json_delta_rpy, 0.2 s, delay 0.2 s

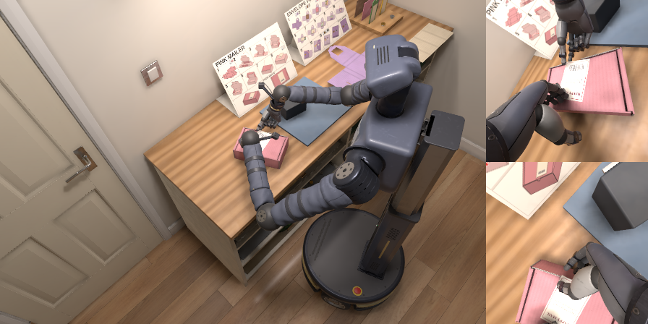R 569 -131 893, 35 70 -62, 2 -67 -74, 13, tips 15 27 125, 15 66 126, 7 44 75, -10 41 66, -21 39 59. L 526 21 906, -6 9 -99, -60 79 11, 71, tips 15 -4 124, 21 -91 125, 4 -89 125, -13 -91 121, -27 -92 108. Base. Camera 29 816 2184, 33 -47 -82, -89 -45 -11

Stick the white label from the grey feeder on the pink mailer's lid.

{"left": {"position": {"x": 0.2, "y": 0.4, "z": -0.9}, "middle": {"middle_x": -1.0, "middle_y": -0.4, "middle_z": 0.9}}}
